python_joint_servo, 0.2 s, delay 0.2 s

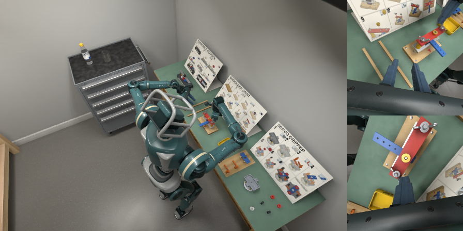R joints 84 9 -85 79 -95 92 -50, 478 22 124, -1 2 -100, 87 49 -1, 0. L joints 76 77 -84 111 -69 45 -39, 468 247 147, 35 -62 -70, -87 -49 0, 30. Torso joints 424. Base. Camera -285 -540 1427, 34 49 -80, 77 -64 -6
right.servo_j([1.474, 0.150, -1.491, 1.371, -1.660, 1.606, -0.867])
right.gripper.move(0.000)
left.servo_j([1.321, 1.342, -1.468, 1.932, -1.203, 0.784, -0.684])
left.gripper.move(0.030)
torso.move(0.424)
base.move(0.000, 0.000, 0.000)

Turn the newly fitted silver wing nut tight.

right.servo_j([1.486, 0.146, -1.485, 1.377, -1.651, 1.618, -0.869])
right.gripper.move(0.028)
left.servo_j([1.321, 1.342, -1.468, 1.933, -1.204, 0.784, -0.683])
